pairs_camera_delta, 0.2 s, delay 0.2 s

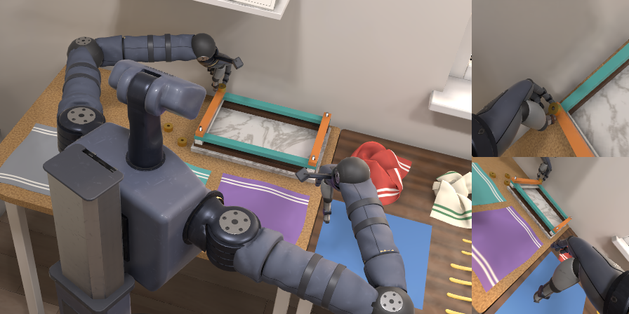R 212 104 1679, -8 72 69, -4 -69 72, 96, tips 15 -12 123, 21 106 124, 4 106 125, -13 107 122, -28 104 102. L -46 -214 2077, -8 72 69, -44 60 -67, 7, tips 8 -31 124, 19 -63 126, 7 -44 70, -10 -40 63, -21 -40 57. Base. Camera 2144, 8 -72 -69

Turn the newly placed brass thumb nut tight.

R: position x=+0 y=+0 z=+0 | L: position x=+2 y=+2 z=-2 rotation rx=-0.1 ry=+0.2 rz=+0.1 grip=-7 thumb thumb_x=+1 thumb_y=-19 thumb_z=-2 index index_x=+3 index_y=+19 index_z=-5 middle middle_x=+0 middle_y=+0 middle_z=+0 little little_x=+0 little_y=+0 little_z=+0 | base forward=+0 left=+0 turn_left=+0.0
